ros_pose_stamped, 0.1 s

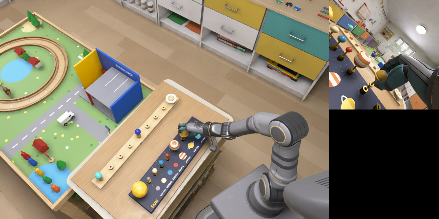R 471 115 866, 38 31 -87, 69 53 49, 28, tips 13 18 104, 18 59 106, 4 59 106. Base. Camera 17 453 1970, 47 -25 -85, -53 -85 -4
pose: {position: {x: 0.4708, y: 0.1151, z: 0.8655}, orientation: {x: 0.425, y: 0.869, z: 0.229, w: 0.109}}
gripper: {position: 0.0283}
thumb: {thumb_x: 0.0129, thumb_y: 0.0182, thumb_z: 0.1045}
index: {index_x: 0.0180, index_y: 0.0590, index_z: 0.1057}
middle: {middle_x: 0.0039, middle_y: 0.0592, middle_z: 0.1056}
base: {forward: 0.0000, left: 0.0000, turn_left: 0.000}

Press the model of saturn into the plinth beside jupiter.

pose: {position: {x: 0.4714, y: 0.1173, z: 0.8634}, orientation: {x: 0.421, y: 0.868, z: 0.232, w: 0.126}}
gripper: {position: 0.0135}
thumb: {thumb_x: 0.0139, thumb_y: 0.0293, thumb_z: 0.1025}
index: {index_x: 0.0175, index_y: 0.0503, index_z: 0.1037}
middle: {middle_x: 0.0041, middle_y: 0.0546, middle_z: 0.1044}
base: {forward: -0.0001, left: 0.0001, turn_left: 0.000}
